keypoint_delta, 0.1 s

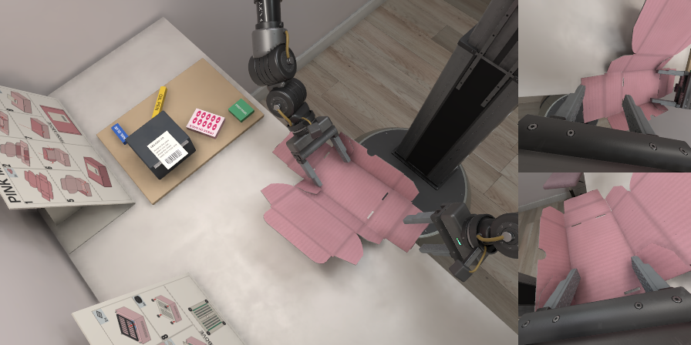R 115 847 372, 50 63 -59, -76 0 -65, 85. L 276 791 194, -49 84 22, -48 -48 74, 62. Base. Camera 864, -7 91 40, 100 7 0

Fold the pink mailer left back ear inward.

R500505501502504504495504499 L464497559494524460529503435 B500500500
